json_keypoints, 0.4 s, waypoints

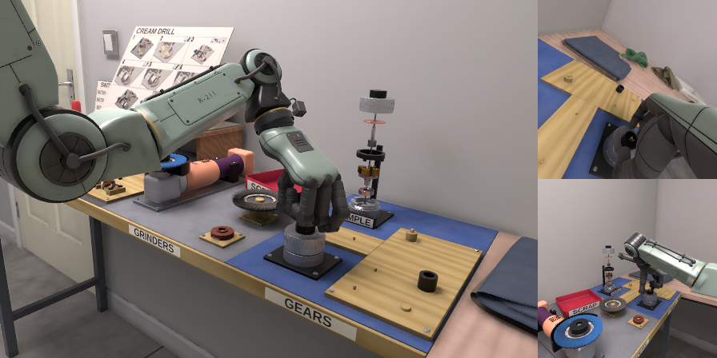R 529 -203 51, 1 0 -100, -31 -95 0, 24, tips 22 26 129, 22 86 131, 8 52 88, -13 49 78. Base. Camera -44 -458 324, 83 48 -30, 51 -86 5
{"arm": {"points": [527.5, -203.3, 171.5, 535.6, -182.3, 51.6, 522.0, -224.0, 51.4], "thumb": [21.7, 26.4, 128.6], "index": [22.2, 86.4, 130.7], "middle": [7.9, 52.2, 88.5], "ring": [-13.4, 48.9, 78.5]}, "base": [0.0, 0.0, 0.000]}

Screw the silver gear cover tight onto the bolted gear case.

{"arm": {"points": [520.9, -199.7, 213.6, 525.9, -178.2, 93.6, 517.0, -221.4, 93.6], "thumb": [21.3, 26.3, 128.6], "index": [22.0, 86.5, 130.6], "middle": [7.9, 52.3, 88.8], "ring": [-13.4, 48.7, 79.8]}}
